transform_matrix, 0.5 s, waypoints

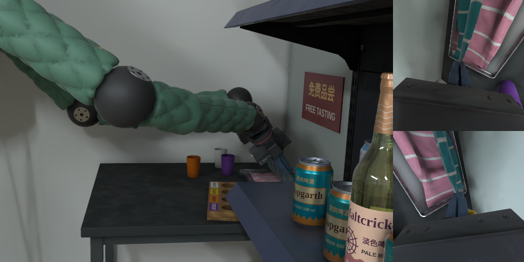R 1019 -92 884, 65 3 -76, 76 -11 64, 2. L 1042 119 888, 53 5 -85, -85 11 -52, 2. Base. Camera 415 -1288 1228, 26 95 -18, 97 -26 3
right matrix: 0.063 0.759 0.648 1.019 0.994 -0.109 0.031 -0.092 0.094 0.642 -0.761 0.884; gripper: 0.002
left matrix: -0.068 -0.847 0.527 1.042 -0.993 0.108 0.046 0.119 -0.096 -0.520 -0.849 0.888; gripper: 0.002
base: 0.000 0.000 0.000

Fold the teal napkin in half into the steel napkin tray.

right matrix: 0.064 0.759 0.647 0.981 0.994 -0.109 0.030 -0.089 0.093 0.641 -0.762 0.835; gripper: 0.000
left matrix: -0.079 -0.940 0.332 1.006 -0.992 0.107 0.067 0.122 -0.098 -0.324 -0.941 0.839; gripper: 0.006
